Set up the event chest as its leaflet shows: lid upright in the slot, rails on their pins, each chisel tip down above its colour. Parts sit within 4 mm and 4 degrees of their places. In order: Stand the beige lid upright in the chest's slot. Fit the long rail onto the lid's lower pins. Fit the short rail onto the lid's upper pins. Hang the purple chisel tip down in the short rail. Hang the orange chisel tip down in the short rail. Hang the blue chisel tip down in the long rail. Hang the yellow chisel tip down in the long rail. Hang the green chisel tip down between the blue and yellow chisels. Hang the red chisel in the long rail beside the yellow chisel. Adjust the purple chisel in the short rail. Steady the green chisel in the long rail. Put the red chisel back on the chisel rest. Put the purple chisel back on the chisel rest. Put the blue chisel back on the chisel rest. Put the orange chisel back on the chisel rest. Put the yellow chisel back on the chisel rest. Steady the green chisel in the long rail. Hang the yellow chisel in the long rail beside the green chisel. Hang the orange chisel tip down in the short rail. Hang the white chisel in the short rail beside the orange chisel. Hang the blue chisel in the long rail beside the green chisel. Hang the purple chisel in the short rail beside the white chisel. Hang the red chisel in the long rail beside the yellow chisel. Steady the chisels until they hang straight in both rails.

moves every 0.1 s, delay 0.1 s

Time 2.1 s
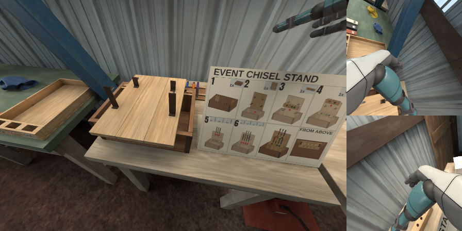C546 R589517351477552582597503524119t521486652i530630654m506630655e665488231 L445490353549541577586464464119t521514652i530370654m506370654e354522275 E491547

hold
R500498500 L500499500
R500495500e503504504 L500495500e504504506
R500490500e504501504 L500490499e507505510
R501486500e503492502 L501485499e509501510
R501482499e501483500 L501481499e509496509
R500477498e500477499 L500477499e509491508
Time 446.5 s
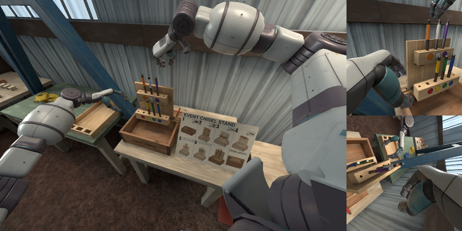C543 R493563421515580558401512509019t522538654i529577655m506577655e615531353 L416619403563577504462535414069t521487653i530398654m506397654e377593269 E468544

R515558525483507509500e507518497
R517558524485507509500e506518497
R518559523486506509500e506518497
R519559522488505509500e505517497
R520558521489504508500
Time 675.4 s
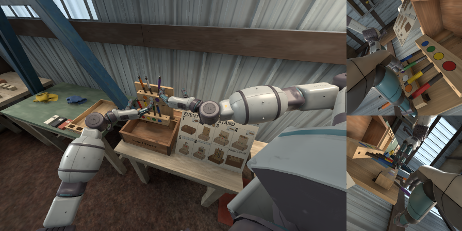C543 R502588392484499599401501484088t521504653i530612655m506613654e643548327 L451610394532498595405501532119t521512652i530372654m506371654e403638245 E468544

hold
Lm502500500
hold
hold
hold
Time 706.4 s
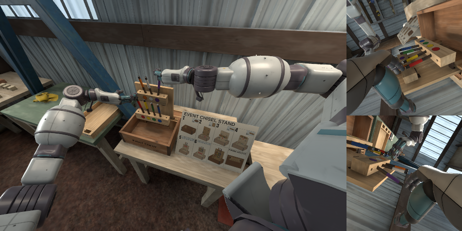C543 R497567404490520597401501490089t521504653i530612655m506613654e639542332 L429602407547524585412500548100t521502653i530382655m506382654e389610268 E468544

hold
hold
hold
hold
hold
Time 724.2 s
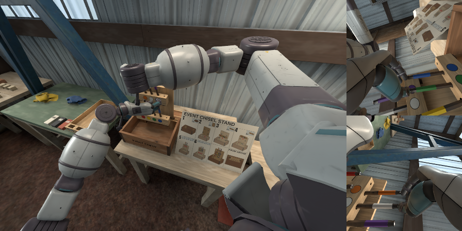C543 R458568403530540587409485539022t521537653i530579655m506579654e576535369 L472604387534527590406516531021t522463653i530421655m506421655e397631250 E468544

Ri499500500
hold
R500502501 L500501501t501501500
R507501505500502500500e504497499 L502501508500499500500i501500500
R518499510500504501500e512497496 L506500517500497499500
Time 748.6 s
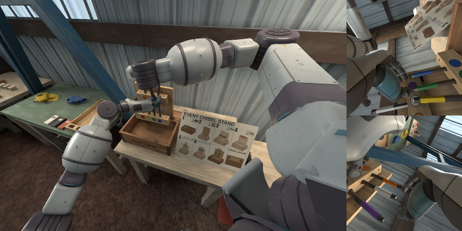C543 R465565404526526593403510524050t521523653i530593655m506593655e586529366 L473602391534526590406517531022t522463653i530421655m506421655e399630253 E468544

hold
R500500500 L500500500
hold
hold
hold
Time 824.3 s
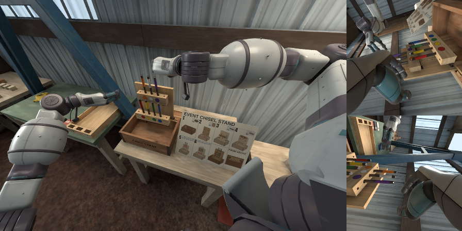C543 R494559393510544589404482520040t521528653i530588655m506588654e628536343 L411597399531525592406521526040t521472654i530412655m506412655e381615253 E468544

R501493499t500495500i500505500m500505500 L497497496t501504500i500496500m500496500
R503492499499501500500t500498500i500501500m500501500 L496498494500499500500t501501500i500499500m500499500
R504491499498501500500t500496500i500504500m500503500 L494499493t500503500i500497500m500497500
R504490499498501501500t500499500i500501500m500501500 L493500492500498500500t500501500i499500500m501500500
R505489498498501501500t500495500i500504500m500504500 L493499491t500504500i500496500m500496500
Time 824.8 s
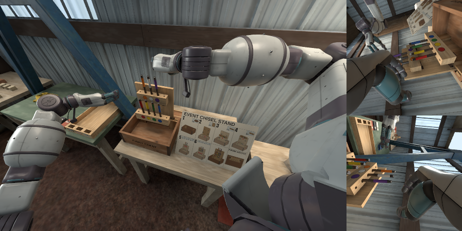C543 R495556393511546588404483521047t521524653i530592655m506592655e628535343 L409597397530526592405521525044t521474653i530410655m506409655e380616250 E468544

R505489498t500499500i500501500m500501500 L492500489500498500500t500501500i500499500m500499500e492501487
R505488498498502500500t500496500i500504500m500504500 L491500488500498500500t500504500i500497500m500497500
R505487498498502501500t500499500i500501500m500501500 L491501488500498500500t500501500i500499500m500499500
R505486498498502501500t500496500i500504500m500504500 L491501488500498500500t500504500i500496500m500496500
R506488498t500499500i500501500m500501500 L491500488500498500500t500501500i500499500m500499500
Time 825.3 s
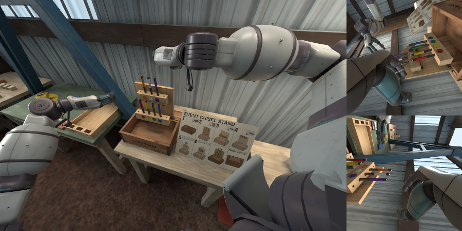C543 R497550392512549587404482523055t521520653i530596655m505596655e629534341 L405597392527526593405521522051t521478653i530406655m506406655e377617244 E468544

R506488499498501500500t500496500i500504500m500504500 L491500489500498500500t500504500i500497500m500497500
R506488498498501501500t500499500i500501500m500501500 L492500489t500501500i500499500m500499500
R505488499498502501500t500496500i500504500m500504500 L492500490500498500500t500504500i500496500m500496500
R504490499t500499500i500501500m500501500 L493501490t500501500i500499500m500499500
R503491499499501500500t501496500i500504500m500504500e500495499 L494501492500499500500t500504500i500496500m500497500
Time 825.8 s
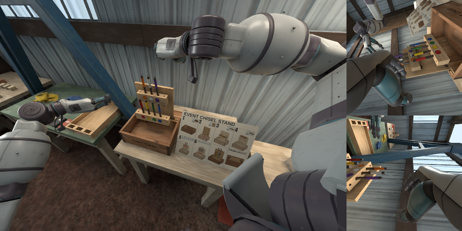C543 R500544391513552585405482526062t521517653i530599655m505600655e631533340 L400597386523526594404520518058t521481653i530403655m506402655e374618237 E468544

R504492499498501500500t501499500i500501500m500501500e500494498 L494501493500499500500t501501500i500499500m500499500
R503494499t500495500i500504500m500504500 L496500495t501504500i500496500m500496500
R502496499t500498500i500501500m500501500 L497499496500499500500t500501500i500499500m500499500
R501500500t500496500i500504500m500504500 L499502498t500504500i500496500m500496500
R500501501t500494500i500506500m500506500 Lt500507500i500494500m500494500
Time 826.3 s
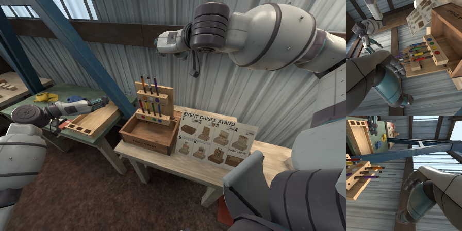C543 R502541391514553583406482528071t521512653i530604655m505604655e631531339 L398597383522526594404520516066t521485654i530399655m506398655e373619234 E468544

R500502501t500490500i500509500m500509500 L500501501t500510500i500491500m500491500
R500503500t500489500i500510500m500510500 L500502501t500511500i500490500m500490500
Rt500489500i500511500m500511500 Lt500511500i500489500m500489500
Rt500489500i500511500m501511500 L500501500t500511500i500489500m500489500
Rt500490500i499509500m501511500 Lt500511500i500489500m500489500
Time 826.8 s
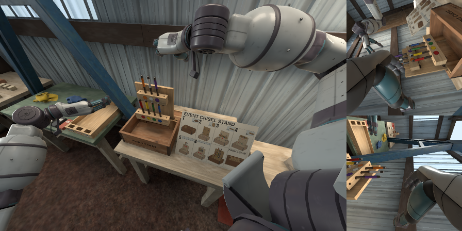C543 R502542391514553583406482528097t521499653i530617655m505617655e631531339 L397598383521526594403521516092t521498654i530385655m506386655e374619233 E468544

Ri499506499 Lt500509499i500492499m500491499
hold
Lm500497500
Li500496499
Rt500499500
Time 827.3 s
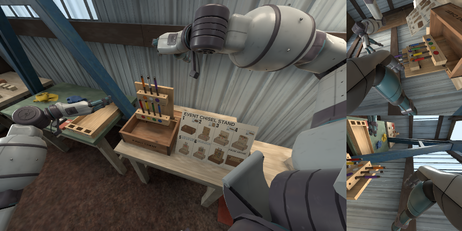C543 R502541391514553583406482528115t521490653i529622656m506628655e631531339 L397598383521526594403521516115t521511653i530378656m506373654e374619233 E468544

hold
hold
hold
hold
hold
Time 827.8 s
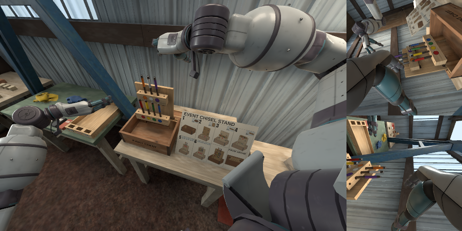C543 R502541391514553583406482528116t521489653i529622656m506628655e631531339 L397598383521526594403521516118t521511653i530373654m506372655e374619233 E468544

hold
hold
hold
hold
hold
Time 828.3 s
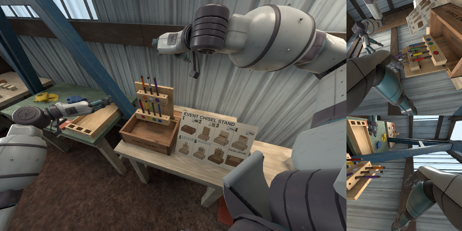C543 R502541391514553583406482528116t521489653i529622656m506628655e631531339 L397598383521526594403521516118t521511653i530373654m506372655e374619233 E468544

done
